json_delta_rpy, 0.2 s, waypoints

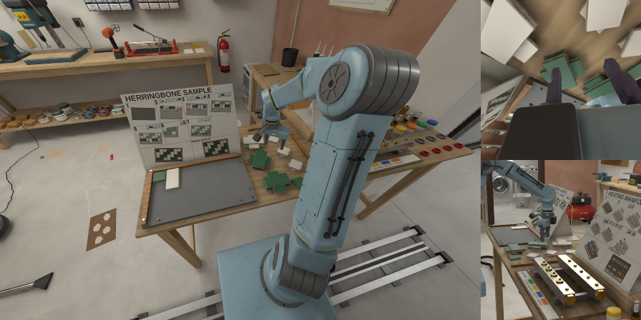R 496 -81 79, 0 0 -100, -64 -77 0, 59. Base. Head -15 47. Camera 17 164 534, 66 -17 -73, -25 -97 0

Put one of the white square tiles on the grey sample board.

{"arm": {"position": {"x": 6.2, "y": -47.7, "z": -10.6}, "rotation": {"roll": -0.2, "pitch": 0.0, "yaw": -2.9}}, "base": {"forward": 0.0, "left": -0.1, "turn_left": 0.0}}
